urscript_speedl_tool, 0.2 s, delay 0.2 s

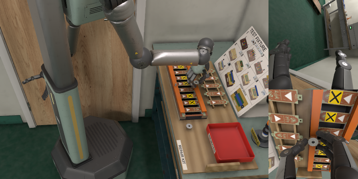R 358 993 1041, 0 100 -1, -97 0 -25, 35, tips 0 -24 145, 23 16 145, 0 29 148, -23 17 145. L -564 1190 1151, -64 47 -60, -63 -77 7, 126, tips 0 76 145, 23 -74 147, 0 -74 147, -23 -74 147. Base. Camera 1845, 2 71 70, 100 -3 0

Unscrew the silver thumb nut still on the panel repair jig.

speedl(in_tool([-0.002, 0.001, -0.001, 0.00, -0.02, 2.23]), a=5) # right
rq_move(180) # right
set_thumb([0.000, 0.007, 0.000]) # right
set_index([0.000, 0.008, 0.000]) # right
set_middle([0.000, -0.016, 0.001]) # right
set_ring([0.000, 0.000, 0.000]) # right
speedl(in_tool([0.000, 0.000, 0.000, 0.00, 0.00, 0.00]), a=5) # left
rq_move(0) # left
set_thumb([0.000, 0.000, 0.000]) # left
set_index([0.000, 0.000, 0.000]) # left
set_middle([0.000, 0.000, 0.000]) # left
set_ring([0.000, 0.000, 0.000]) # left
set_base([0.000, 0.000, 0.00])
